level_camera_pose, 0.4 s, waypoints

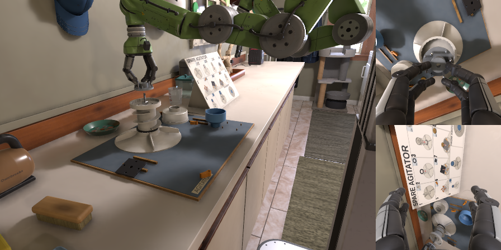R 174 74 1215, -42 88 22, 78 47 -41, 126, tips 18 -74 147, 18 74 147, -18 74 147, -18 -74 147. L -171 160 864, 0 100 -1, -86 0 -51, 25, tips 18 20 147, 18 -21 147, -18 -14 145, -18 14 145. Base. Camera 1299, -1 36 93, 100 3 0
R543518554458588522578547459126t500500500i500500500m500500500r500500500 L457540466500600499414500449025t500500500i500500500m500500500r500500500 B500500500

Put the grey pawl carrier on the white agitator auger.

R544518554458588521578547458126 L457542466499600499414499449011t500490496i500515496m500508497r500492497
